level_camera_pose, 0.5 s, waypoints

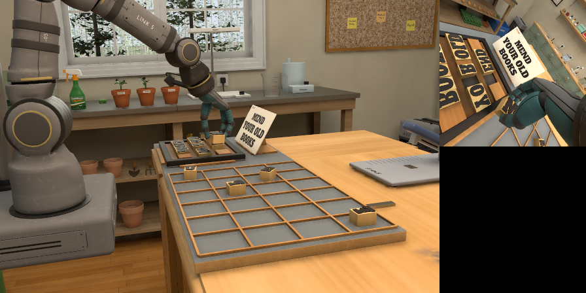R -20 202 977, -9 99 -7, 82 12 56, 29, tips 13 19 104, 18 60 105, 4 61 105. Base. Camera 297, -1 23 97, 100 4 0
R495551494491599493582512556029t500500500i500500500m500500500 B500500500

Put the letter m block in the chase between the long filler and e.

R498555516488599497597512523015t501512497i499491498m500496499
